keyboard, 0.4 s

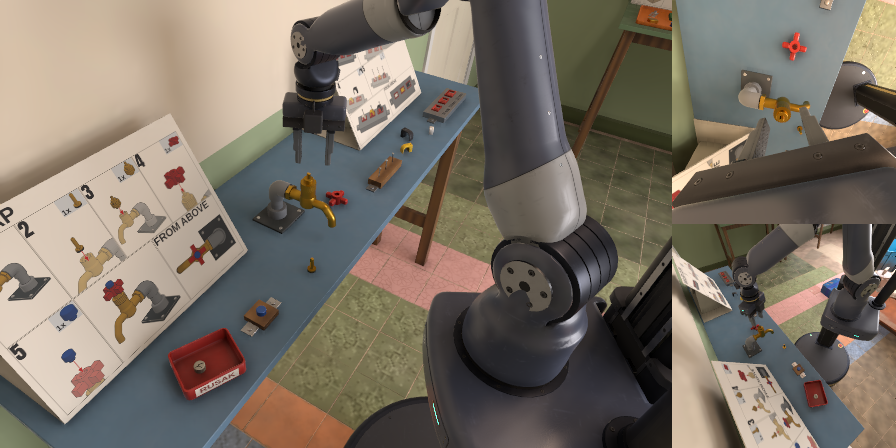R -15 507 765, 0 100 0, 100 0 -4, 46. Camera 686, 4 66 75, 100 -6 0

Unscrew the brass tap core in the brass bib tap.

> a7 f43 s11 e24
